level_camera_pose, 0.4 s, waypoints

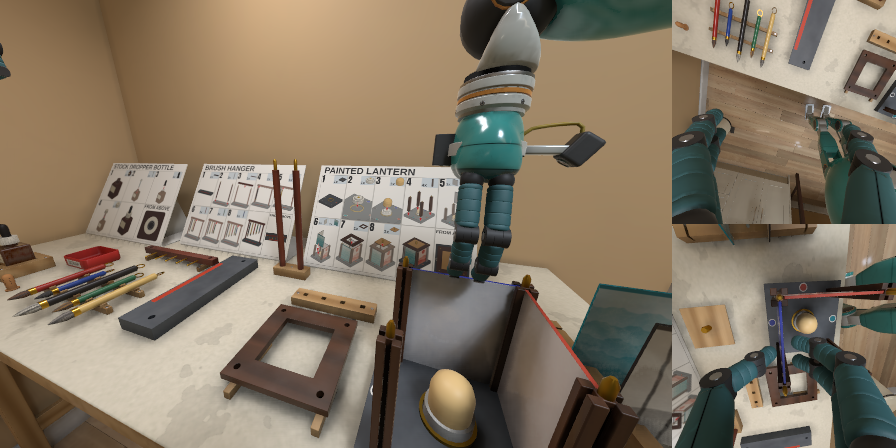R 143 110 226, -3 100 -8, -37 -9 -93, 16, tips 0 -17 145, 12 16 146, -12 16 146. L -394 -85 246, 0 100 -1, 100 0 -7, 126, tips 0 75 145, 12 -74 147, -12 -74 147. Base. Camera 291, 0 29 96, 100 0 0
R536528306497600492463491407016t500500500i500500500m500500500 L401479311500600499600500493126t500500500i500500500m500500500 B500500500

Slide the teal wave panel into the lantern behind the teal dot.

R553521306497600491466491406022t500497500i500503500m500503500 L402479311
